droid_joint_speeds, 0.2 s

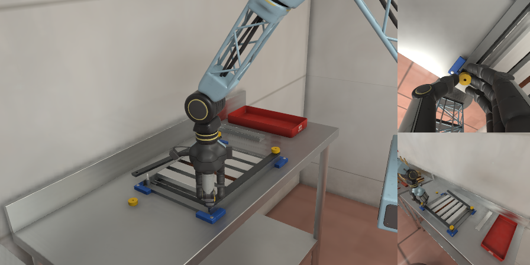R joints -41 34 -26 117 22 34 66, 603 184 67, 1 -4 -100, 41 -91 4, 23, tips 0 -21 175, 30 14 176, 0 24 178, -30 15 176. Torso joints 469. Camera 169 1003 665, 45 -80 -40, -88 -47 -5

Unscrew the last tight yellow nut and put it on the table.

[0.46, -0.13, 0.56, 0.07, -0.45, -0.20, -1.56, 0.95, 0.000, 0.008, 0.000, 0.000, -0.005, -0.001, 0.000, 0.000, 0.000, 0.000, 0.000, 0.000, 0.000]
